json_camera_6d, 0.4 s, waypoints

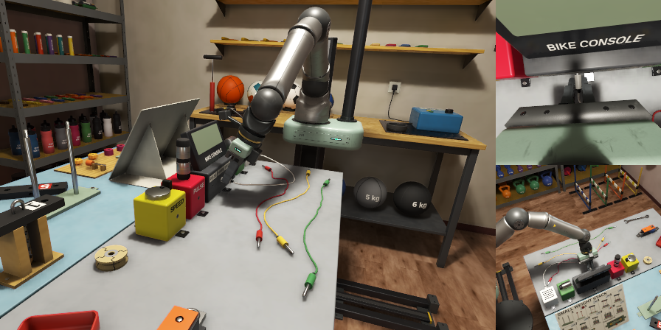R -53 34 833, -44 80 40, 31 -28 91, 12. Base. Camera 347, 5 -95 -32
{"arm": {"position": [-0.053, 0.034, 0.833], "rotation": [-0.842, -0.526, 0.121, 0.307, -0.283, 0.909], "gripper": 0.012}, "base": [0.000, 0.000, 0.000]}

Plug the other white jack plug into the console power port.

{"arm": {"position": [-0.080, 0.029, 0.842], "rotation": [-0.824, -0.555, 0.116, 0.319, -0.285, 0.904], "gripper": 0.000}, "base": [0.000, 0.000, 0.001]}
